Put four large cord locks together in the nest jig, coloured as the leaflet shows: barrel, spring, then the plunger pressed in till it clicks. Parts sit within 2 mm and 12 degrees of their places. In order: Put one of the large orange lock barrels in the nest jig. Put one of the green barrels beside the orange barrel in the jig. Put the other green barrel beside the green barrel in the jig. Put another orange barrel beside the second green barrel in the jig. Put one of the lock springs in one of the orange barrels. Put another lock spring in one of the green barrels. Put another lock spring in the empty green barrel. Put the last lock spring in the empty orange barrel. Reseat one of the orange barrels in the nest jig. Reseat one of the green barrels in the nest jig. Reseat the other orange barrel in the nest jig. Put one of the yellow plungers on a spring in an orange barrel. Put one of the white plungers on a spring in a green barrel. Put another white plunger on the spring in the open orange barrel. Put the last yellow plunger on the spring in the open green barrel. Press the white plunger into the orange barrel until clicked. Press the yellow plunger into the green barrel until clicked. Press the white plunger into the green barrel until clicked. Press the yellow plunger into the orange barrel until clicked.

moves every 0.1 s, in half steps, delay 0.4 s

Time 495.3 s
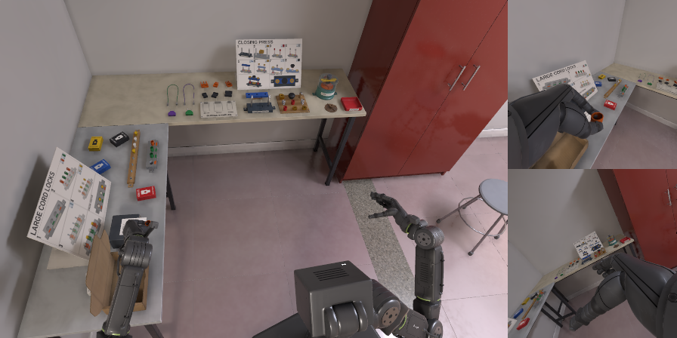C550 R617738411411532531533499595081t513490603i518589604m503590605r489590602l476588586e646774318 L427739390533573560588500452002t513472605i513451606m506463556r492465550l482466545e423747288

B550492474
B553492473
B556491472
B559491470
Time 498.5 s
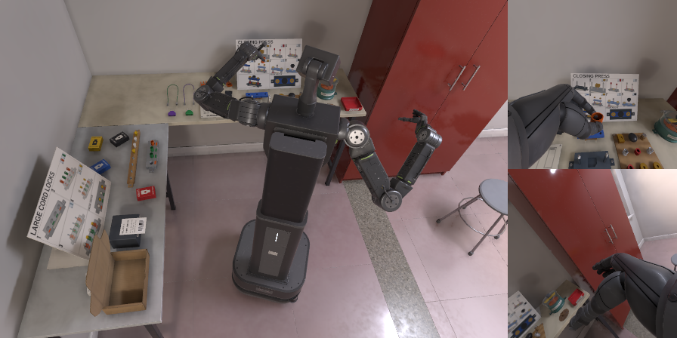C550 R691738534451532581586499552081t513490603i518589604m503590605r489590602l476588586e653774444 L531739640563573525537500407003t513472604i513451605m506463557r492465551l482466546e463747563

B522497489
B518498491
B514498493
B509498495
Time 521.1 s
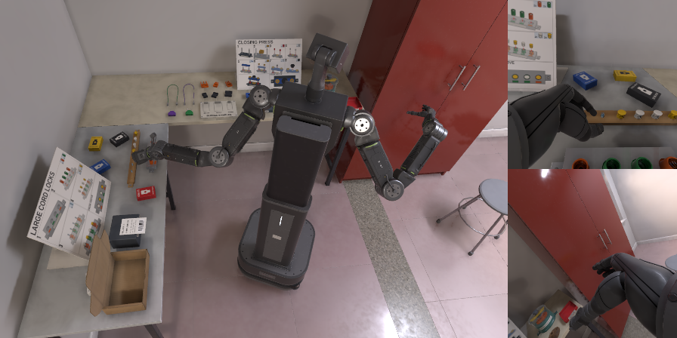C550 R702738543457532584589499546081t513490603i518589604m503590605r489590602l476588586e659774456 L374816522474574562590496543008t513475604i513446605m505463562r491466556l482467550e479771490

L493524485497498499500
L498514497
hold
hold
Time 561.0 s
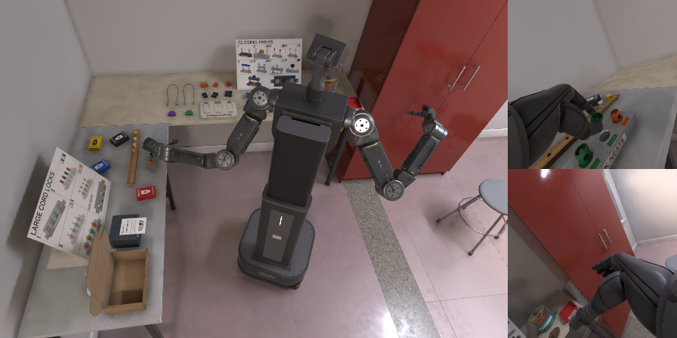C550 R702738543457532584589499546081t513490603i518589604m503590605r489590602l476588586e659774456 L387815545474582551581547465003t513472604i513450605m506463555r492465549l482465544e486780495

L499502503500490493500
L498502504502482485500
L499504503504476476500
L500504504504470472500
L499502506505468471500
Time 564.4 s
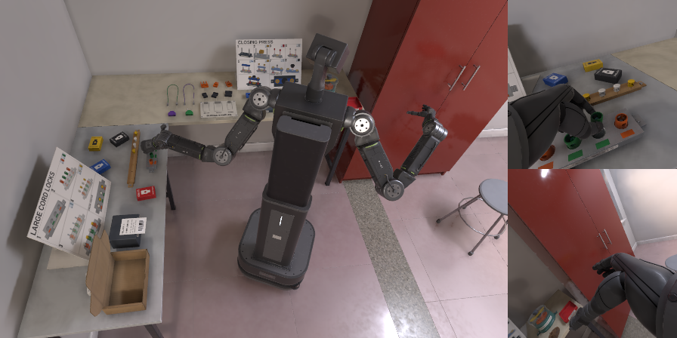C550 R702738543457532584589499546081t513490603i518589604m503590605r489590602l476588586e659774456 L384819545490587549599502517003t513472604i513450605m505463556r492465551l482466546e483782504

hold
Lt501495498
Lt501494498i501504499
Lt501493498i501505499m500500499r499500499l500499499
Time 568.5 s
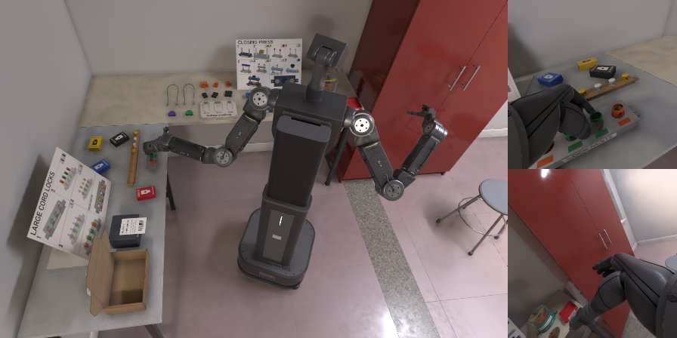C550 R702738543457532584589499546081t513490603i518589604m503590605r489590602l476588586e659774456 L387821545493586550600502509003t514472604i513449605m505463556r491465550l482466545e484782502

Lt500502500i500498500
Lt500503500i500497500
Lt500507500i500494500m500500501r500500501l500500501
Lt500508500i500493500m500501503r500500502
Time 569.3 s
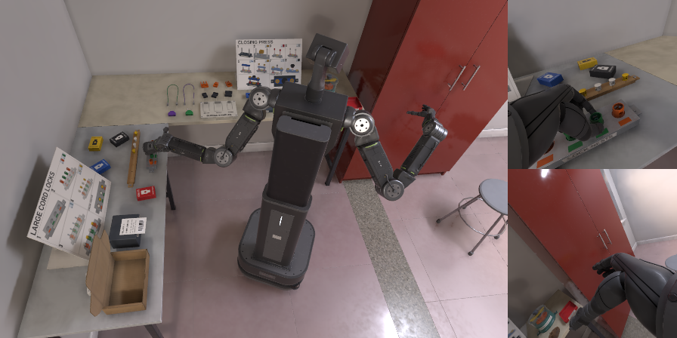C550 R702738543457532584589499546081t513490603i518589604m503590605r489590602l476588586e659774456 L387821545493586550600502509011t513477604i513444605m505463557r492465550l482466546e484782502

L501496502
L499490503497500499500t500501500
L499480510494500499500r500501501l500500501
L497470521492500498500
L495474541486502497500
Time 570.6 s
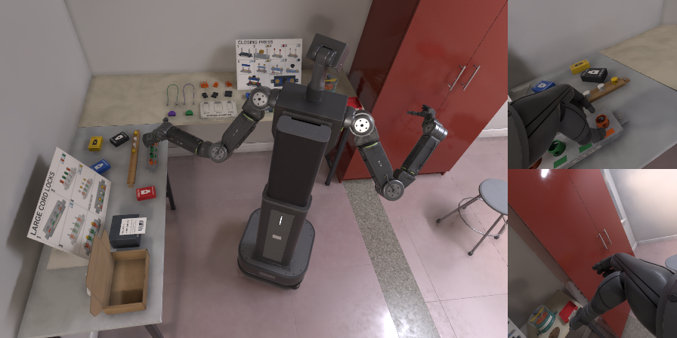C550 R702738543457532584589499546081t513490603i518589604m503590605r489590602l476588586e659774456 L385819555497592538600500507019t513482604i512439605m505464562r492467556l482467550e478781508

hold
hold
hold
L500504500
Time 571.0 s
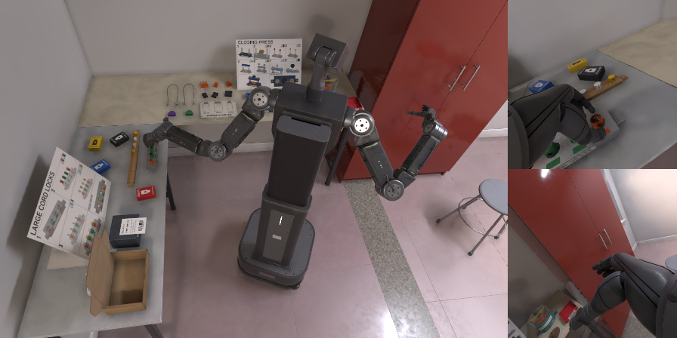C550 R702738543457532584589499546081t513490603i518589604m503590605r489590602l476588586e659774456 L385820556497593537600500507019t513482604i512439605m505464562r492467556l482467550e478781509

L500508500501500497500t500498500i500501500
Lt500496500i500504500
L501504502
Lt499497500
Lt499497500i500504500
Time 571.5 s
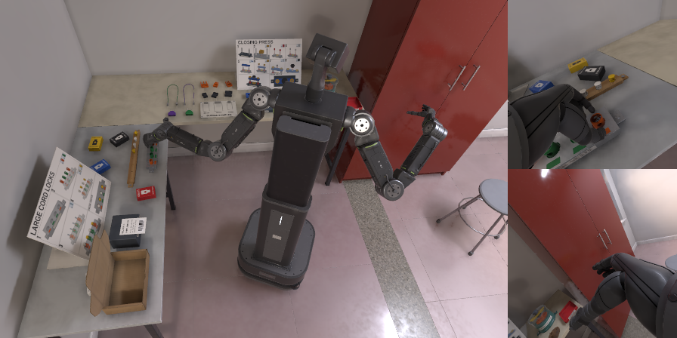C550 R702738543457532584589499546081t513490603i518589604m503590605r489590602l476588586e659774456 L385821556497593537600500507018t513482604i512439605m505464562r492467556l482467550e478781509

hold
Lt500497500i500503500
Lt500497500i500504500
Lt500497500
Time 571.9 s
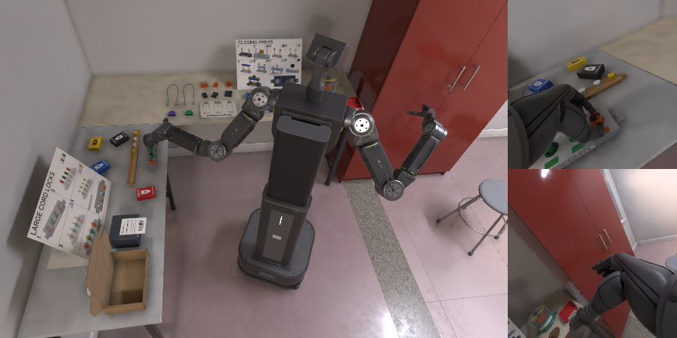C550 R702738543457532584589499546081t513490603i518589604m503590605r489590602l476588586e659774456 L385822556498593537600499507012t512478604i513442605m505464562r492467556l482467550e478781509

Lt500497500i500504500
Lt500497500i500504500
Lt500497500i500504500m500500501
Lt500501500i500501500
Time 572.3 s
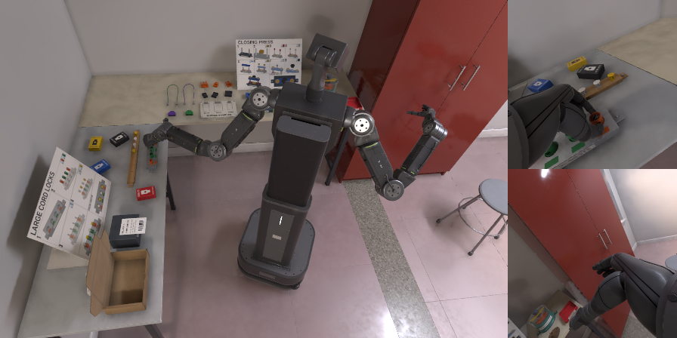C550 R702738543457532584589499546081t513490603i518589604m503590605r489590602l476588586e659774456 L385822556498593537600499507007t512475604i513447605m505464562r492467556l482467550e478781509

Lt501496499i501504499m500500499r500499499
Lt501495498i501505498m500500497r500500497l501500498
Lt501493498i501507498
Lm500500497
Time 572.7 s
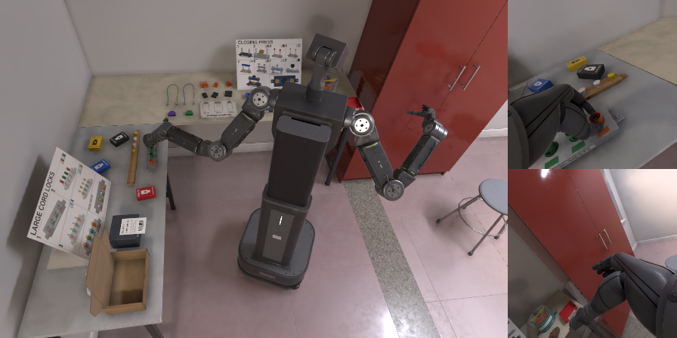C550 R702738543457532584589499546081t513490603i518589604m503590605r489590602l476588586e659774456 L385822556498593537600499507004t512473604i513449606m505464562r492467556l482467550e478781509

Lt500496500i500504499m500500497r500500498l500500498
Lt500497500r500500498
Lr500499498
Ll500499499
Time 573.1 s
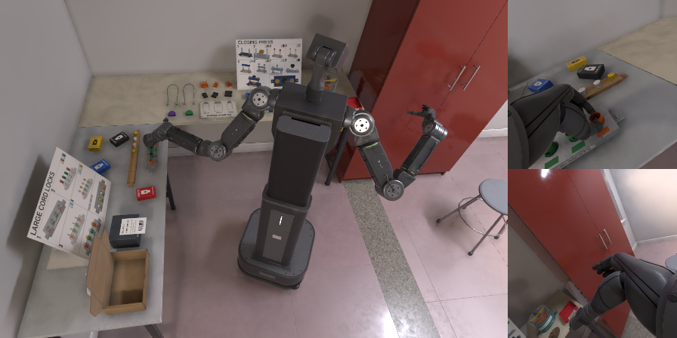C550 R702738543457532584589499546081t513490603i518589604m503590605r489590602l476588586e659774456 L385822556498593537600499507003t513472604i513450605m505464559r492467553l483467548e478781509

hold
hold
L500494500
L500488500
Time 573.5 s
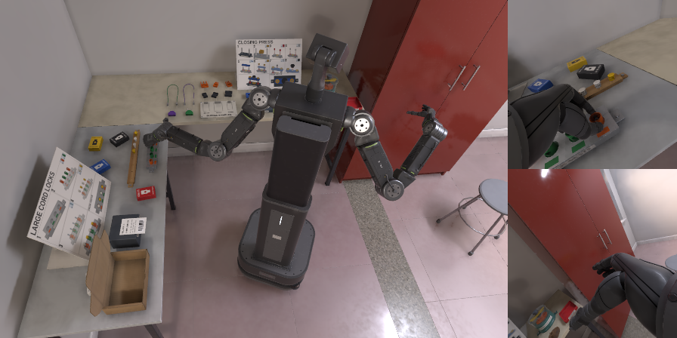C550 R702738543457532584589499546081t513490603i518589604m503590605r489590602l476588586e659774456 L385822556498593537600499507003t513473605i513450605m505464557r492466551l482466546e478781509

L500476500
L500468500501500497500
L497468499502500485500
L496474500505500471500
L493484500505500459500
L493492500506500454500
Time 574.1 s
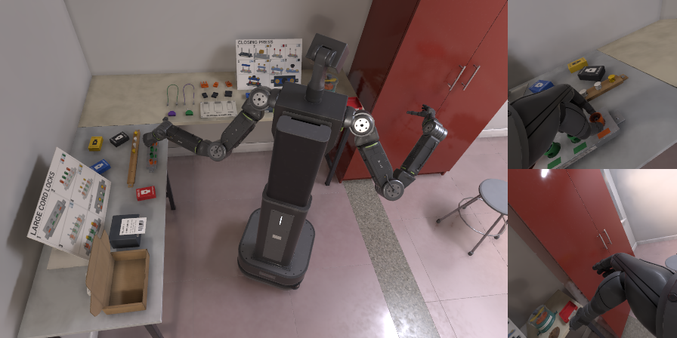C550 R702738543457532584589499546081t513490603i518589604m503590605r489590602l476588586e659774456 L385819556498593537600499507003t513473605i513450605m505464557r492466551l482466546e477781509

L494498501505500452500
L496500500505502452500t501495498e435438529
L496500500505502452500t501494498i501505499m500500499r500499499e433428533
L496500500505500455500t501493498i501506498m500499498l500500499
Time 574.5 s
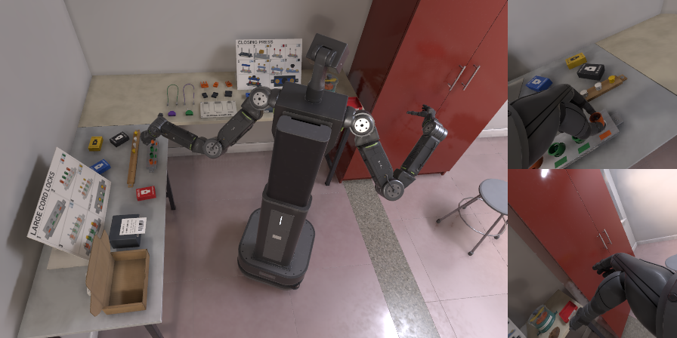C550 R702738543457532584589499546081t513490603i518589604m503590605r489590602l476588586e659774456 L385816556513591539598483507003t513473605i513450605m505464557r492466551l482466546e473777509

L496498500503500467500i501507498r500499498l500499499e452442533
L498498501t500492498i501508497m500500498l500499498
Lm500500498r500500498
Lt501495499i501504499
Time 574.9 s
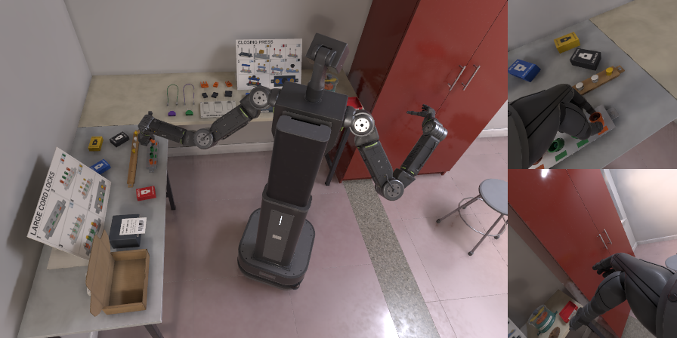C550 R702738543457532584589499546081t513490603i518589604m503590605r489590602l476588586e659774456 L385816556537583542590457505003t513472604i513450605m505463557r492465550l482466546e462768514

Lt501497499i500502499m500500501r499500500
Lr500500501l500501501
Li500503499m500500502r500500502
Ll501501502
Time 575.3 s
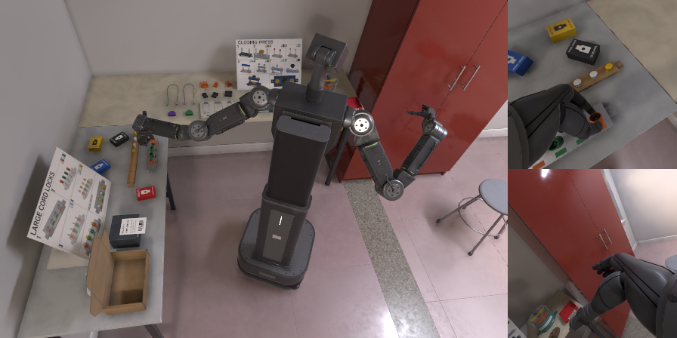C550 R702738543457532584589499546081t513490603i518589604m503590605r489590602l476588586e659774456 L385815556546577543585447505003t512472604i513451605m505463554r492465548l482465544e456760518

hold
hold
L501498502498500504500
L502500503495500510500e509508480
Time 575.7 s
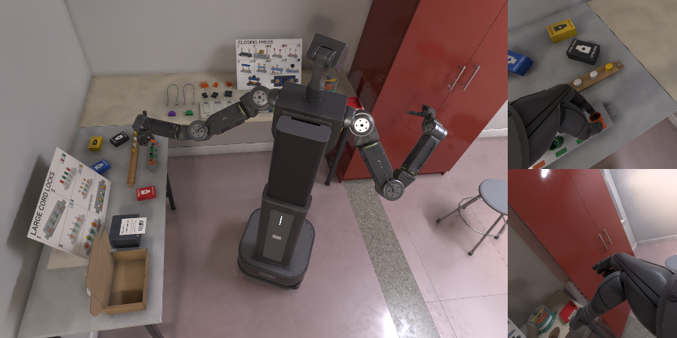C550 R702738543457532584589499546081t513490603i518589604m503590605r489590602l476588586e659774456 L385815556546578543585447505003t513472604i513450605m506463556r492465550l482466545e456761518

L505500504489502521500
L506502506484502531500
L508502505481504538500
L508502505480504539500
L508502505481504538500
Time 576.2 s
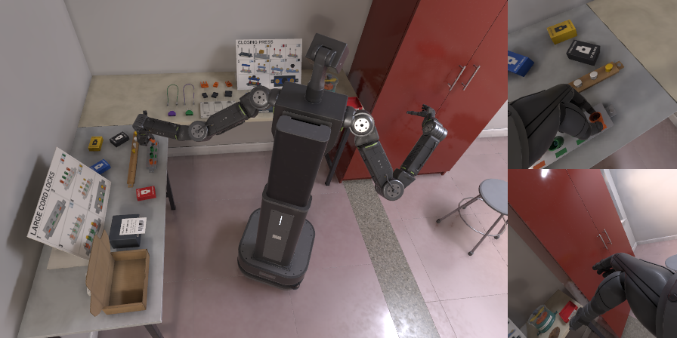C550 R702738543457532584589499546081t513490603i518589604m503590605r489590602l476588586e659774456 L384816556543580542586450506003t513472604i513450605m506463556r492465550l482466546e458762516

L506504506481504538500
L506504506482502539500
L506504506482504539500
L506502506486502530500
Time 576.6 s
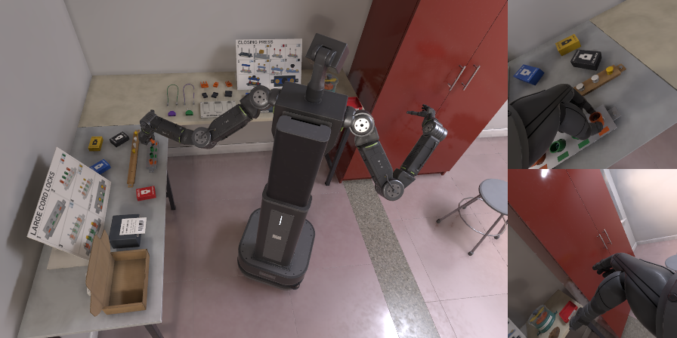C550 R702738543457532584589499546081t513490603i518589604m503590605r489590602l476588586e659774456 L385816556527591531595469509003t513472604i513450605m506463556r492465550l482466546e463766509

L505502504489502521500
L504502502
hold
L500502500499500503500
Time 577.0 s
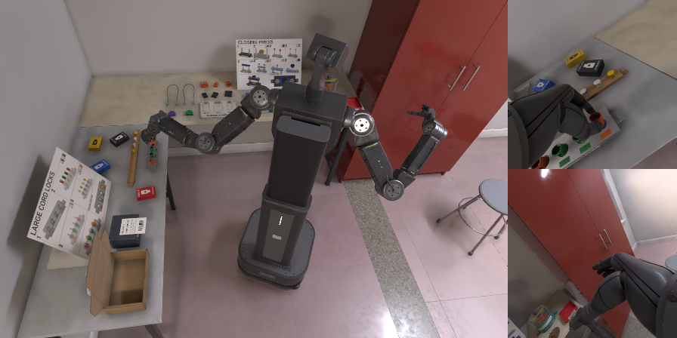C550 R702738543457532584589499546081t513490603i518589604m503590605r489590602l476588586e659774456 L385817557506598521599492509003t513472604i513450605m506463556r492465550l482466546e467770505

hold
hold
L501500502
hold
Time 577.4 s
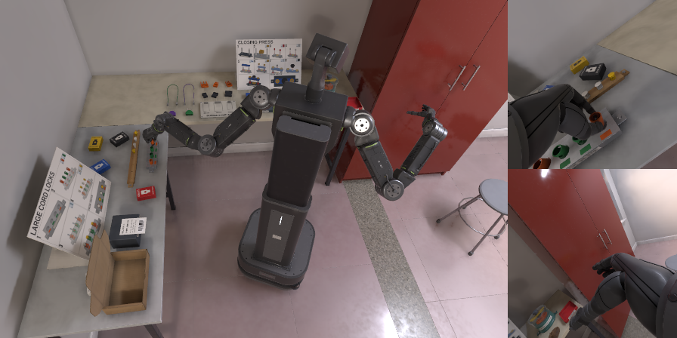C550 R702738543457532584589499546081t513490603i518589604m503590605r489590602l476588586e659774456 L385818557500598518600499509003t513472604i513450605m506463556r492465550l482466546e468771504

hold
L501502502500504500500
L501504502500506500500
L501506502
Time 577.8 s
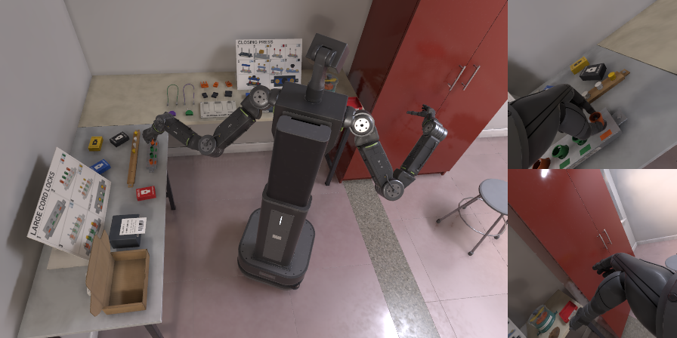C550 R702738543457532584589499546081t513490603i518589604m503590605r489590602l476588586e659774456 L385818557499598518600499509003t513472604i513450605m506463556r492465550l482466546e469771504

L501508502503504501500
L501506502506502501500
L501504502510500501500
L502502499520500502500
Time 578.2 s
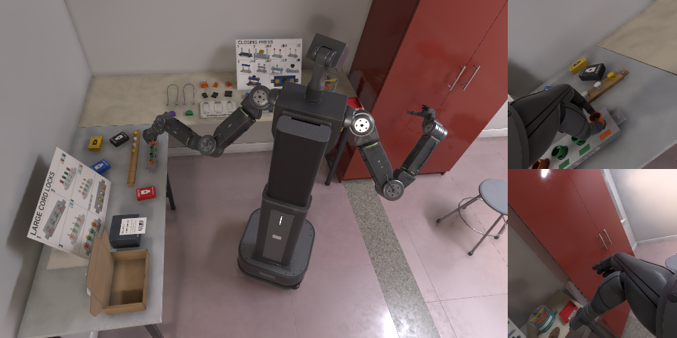C550 R702738543457532584589499546081t513490603i518589604m503590605r489590602l476588586e659774456 L385818557499598518600499507003t513472604i513450605m506463556r492465550l482466546e469771504

L501504494530500502500
L501506490534500502500
L501508487533498503500
L501510490523498502500
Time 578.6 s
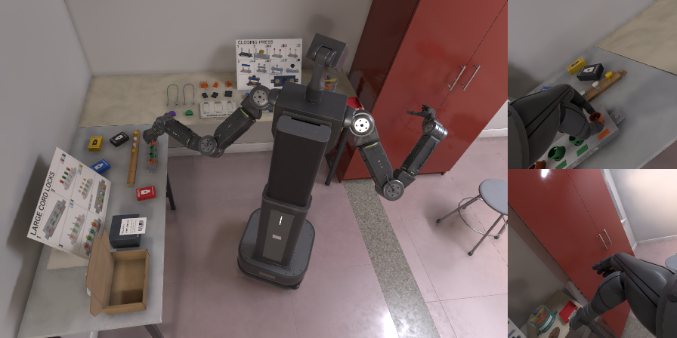C550 R702738543457532584589499546081t513490603i518589604m503590605r489590602l476588586e659774456 L385819557499598521600500506003t513472604i513450605m506463556r492465550l482466546e470772504

L500510493513500501500
hold
hold
hold
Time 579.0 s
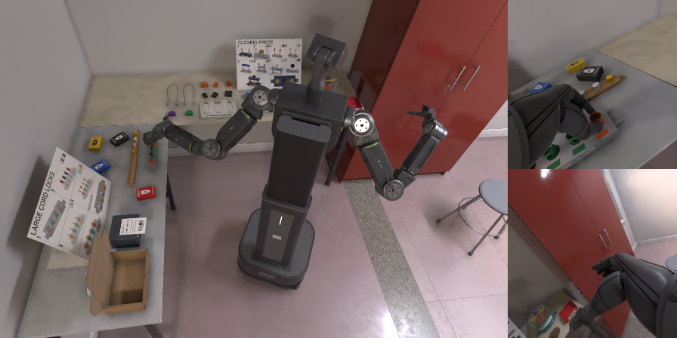C550 R702738543457532584589499546081t513490603i518589604m503590605r489590602l476588586e659774456 L385820556498592538600500506003t513472604i513450605m506463556r492465550l482466546e474774501

hold
L501500502t500498500i500502500
L501502502t499500500i500501500
Lt500501500i500499500
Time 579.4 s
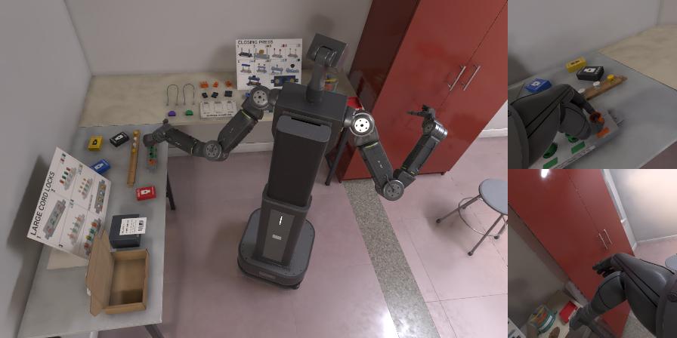C550 R702738543457532584589499546081t513490603i518589604m503590605r489590602l476588586e659774456 L385821556498591542600500506003t513472604i513450605m506463556r492465550l482466546e474774501

Lt500502500i500498500
Lt501502500i500497500
Lt501503500i500497500
Lt500507500i499492500m500500502r500500502l500500501
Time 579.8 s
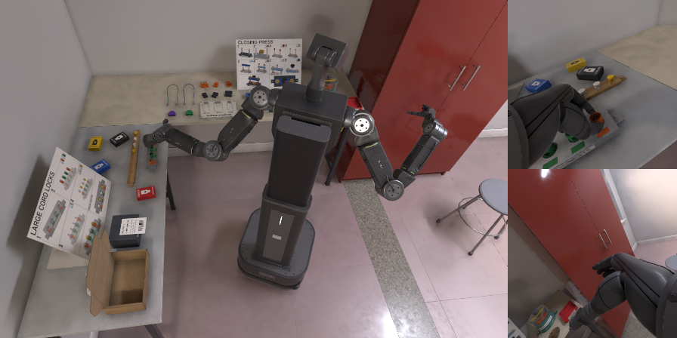C550 R702738543457532584589499546081t513490603i518589604m503590605r489590602l476588586e659774456 L385821556498591542600500506004t512473604i513449605m506463556r492465550l482466546e474774501

Lt500507500m500501503l500501503
Li500494500m500501503r500500503
Lt500503500m500501503l500500503
Li500499500m500500503l500500501
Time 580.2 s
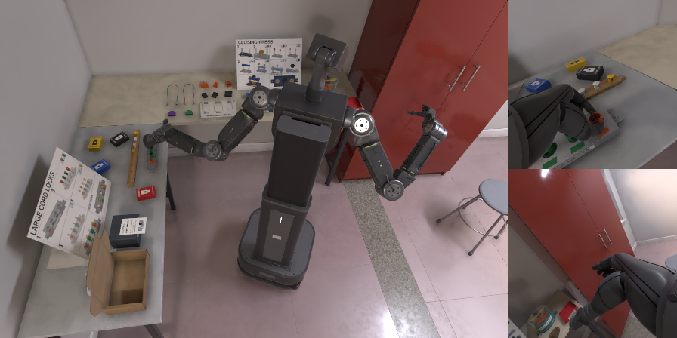C550 R702738543457532584589499546081t513490603i518589604m503590605r489590602l476588586e659774456 L385821556498591542600500506008t513475604i513446605m506463556r492465550l482466546e474775501

Lr500500501l500500501
L500496500500498500500l500500501
L500488500m500500501
L499480498503492501500r500501501
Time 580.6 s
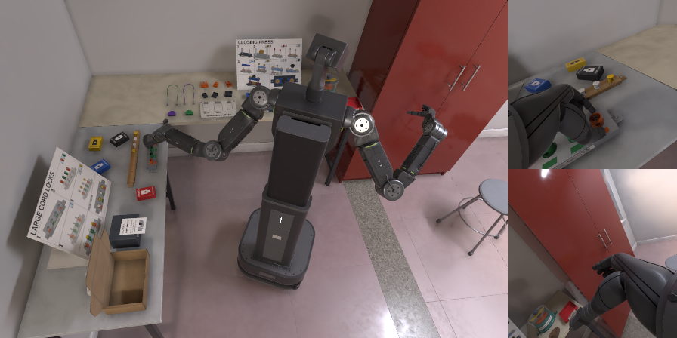C550 R702738543457532584589499546081t513490603i518589604m503590605r489590602l476588586e659774456 L385821556498591542600500506018t513482604i513439605m506464561r492465553l482467549e474775501

L498476497505486504500
L495476492509476506500t500498500i500503500r500501501
L490476488513466509500t500494499i501507499m500500499r500500499l500500499
L485478483515460509500t500499500i500502500m500499500r500500501l501500500
L480482479516456511500
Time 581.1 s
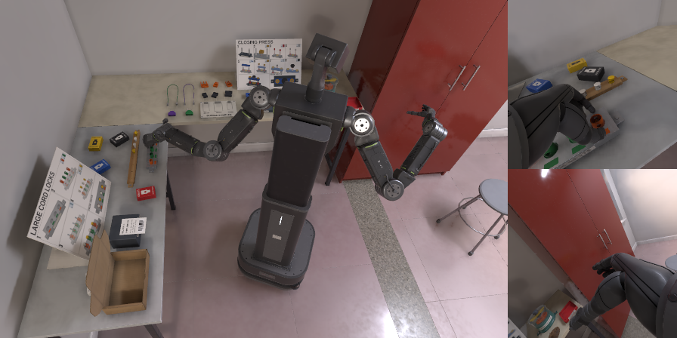C550 R702738543457532584589499546081t513490603i518589604m503590605r489590602l476588586e659774456 L385819556497591542600500508018t513482604i513439605m506464562r492465555l482467550e475775501

L478490476516454511500
L475494475517454513500
L473500477517454513500
L473504477517454513500
